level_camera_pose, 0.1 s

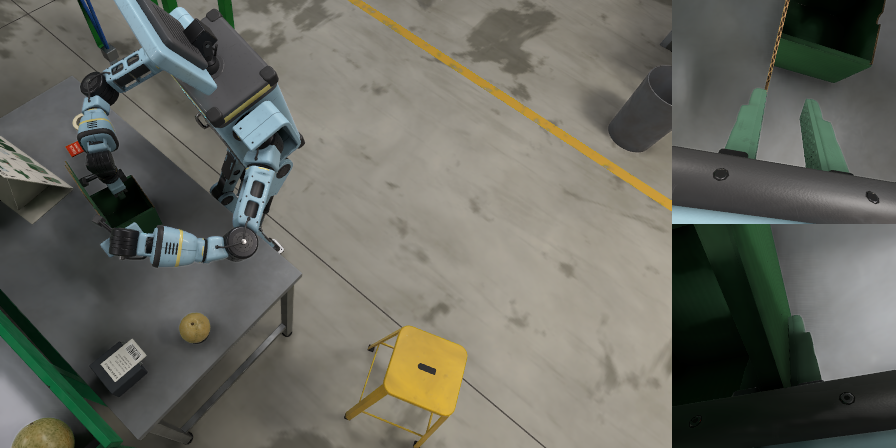R -649 1569 914, 0 100 1, -62 -1 78, 10. L -533 1370 645, -36 82 45, 75 -3 66, 30. Base. Camera 1647, 8 88 47, 100 -9 0
R338892479500600501438499578010 L367842411464582545575497566030 B500500500

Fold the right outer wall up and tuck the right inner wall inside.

R338892478499600502438498578007 L367842411463582545575497566030 B498501501
